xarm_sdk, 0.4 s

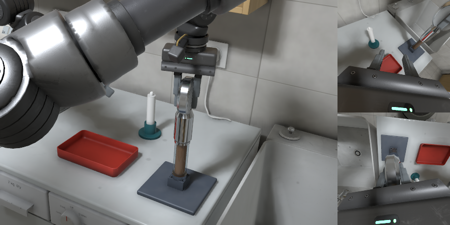R 486 -388 238, 0 0 -100, -13 99 0, 27. L 535 -178 216, 39 -66 -64, -86 -51 0, 50. Base. Camera -280 -548 608, 86 22 -46, 28 -96 6
right.set_servo_cartesian([486.3, -387.9, 238.1, 180.0, 0.0, -172.7])
right.set_gripper_position(208)
left.set_servo_cartesian([534.9, -178.2, 215.9, 179.9, -50.0, -59.5])
left.set_gripper_position(386)
base.move(0.0, 0.0, 0.0)

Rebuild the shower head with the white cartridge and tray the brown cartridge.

right.set_servo_cartesian([486.5, -388.2, 237.8, 179.9, 0.0, -168.6])
right.set_gripper_position(111)
left.set_servo_cartesian([534.7, -178.1, 215.9, 179.9, -50.0, -59.5])
base.move(-0.1, 0.0, 0.0)
